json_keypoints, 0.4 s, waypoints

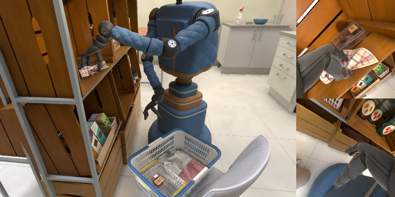R 320 47 454, -20 20 -96, 54 -79 -28, 96, tips 17 -13 122, 29 106 123, 6 107 125, -18 107 121. L 697 75 899, -1 2 -100, -69 72 2, 31, tips 17 -21 123, 26 -69 125, 6 -68 125, -15 -69 121. Camera 932 992 1190, -46 -76 -46, -85 52 -1
{"right": {"points": [344.6, 23.5, 568.6, 288.7, 93.1, 469.6, 351.5, 1.1, 437.4], "thumb": [16.9, -12.7, 121.9], "index": [29.1, 106.0, 123.5], "middle": [5.6, 107.0, 124.6], "ring": [-18.0, 106.8, 121.1]}, "left": {"points": [698.1, 72.8, 1019.0, 679.3, 93.3, 899.5, 714.6, 56.6, 898.6], "thumb": [17.1, -21.2, 123.5], "index": [25.5, -68.9, 124.9], "middle": [5.6, -68.4, 124.7], "ring": [-14.5, -68.5, 121.1]}}

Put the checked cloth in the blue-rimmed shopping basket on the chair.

{"right": {"points": [343.9, 23.4, 568.7, 288.0, 92.4, 469.4, 352.0, 1.1, 437.6]}, "left": {"points": [698.2, 72.3, 1019.0, 684.7, 87.3, 899.3, 709.4, 61.6, 898.6], "thumb": [16.6, -28.6, 123.5], "index": [24.2, -59.1, 124.9], "middle": [5.6, -60.2, 124.7], "ring": [-14.2, -60.4, 121.1]}}
